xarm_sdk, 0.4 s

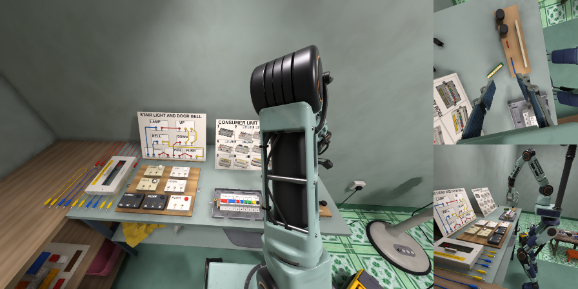R 410 -192 118, -1 -5 -100, -100 3 1, 55. Base. Camera 5 139 696, 76 4 -65, 5 -100 0
arm.set_servo_cartesian([409.6, -191.5, 117.7, 179.7, -2.9, -91.5])
arm.set_gripper_position(338)
base.move(0.0, 0.0, 0.0)

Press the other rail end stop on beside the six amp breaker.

arm.set_servo_cartesian([409.3, -191.5, 117.8, 179.7, -2.9, -91.5])
base.move(-5.4, -57.6, 0.0)
